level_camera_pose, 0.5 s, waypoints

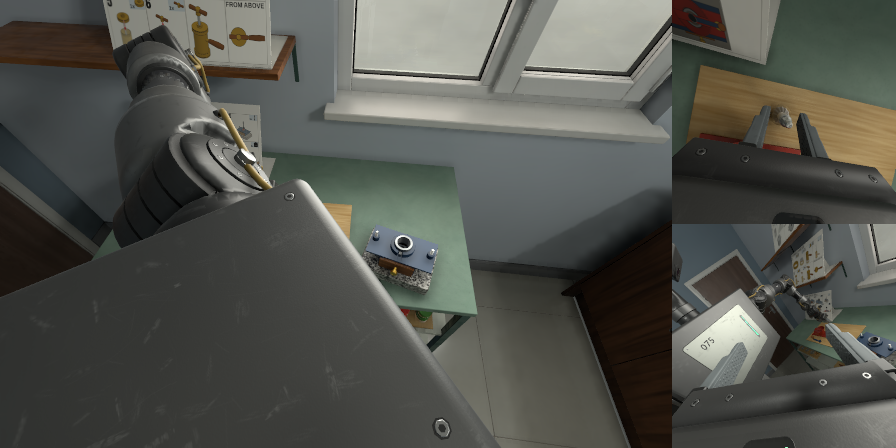R 321 221 -3, -79 7 61, 59 36 72, 110. L -228 737 642, 4 91 42, 100 0 -9, 38. Head 60 54. Camera 823, 0 81 59, 100 0 0
R580555249421507561559536572110 L443684411504591542600500491038 E500500

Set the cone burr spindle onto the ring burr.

L443684411504591542600500490000
